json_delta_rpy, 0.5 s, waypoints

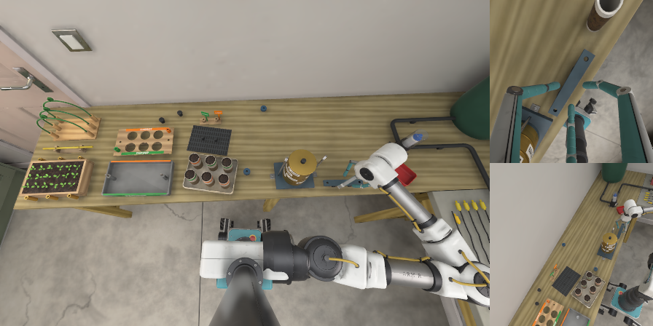R 335 -464 63, 0 0 -100, -100 -4 0, 55, tips 0 -34 199, 29 17 199, -29 17 200. Base. Camera 72 -10 960, 36 1 -93, 2 -100 -1

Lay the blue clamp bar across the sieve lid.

{"arm": {"position": {"x": 0.5, "y": -0.7, "z": -30.4}, "rotation": {"roll": 0.0, "pitch": -0.1, "yaw": 0.4}, "index": {"index_x": 0.3, "index_y": -0.4, "index_z": -0.1}, "middle": {"middle_x": -0.3, "middle_y": 0.1, "middle_z": 0.1}}, "base": {"forward": 0.1, "left": 0.0, "turn_left": 0.0}}
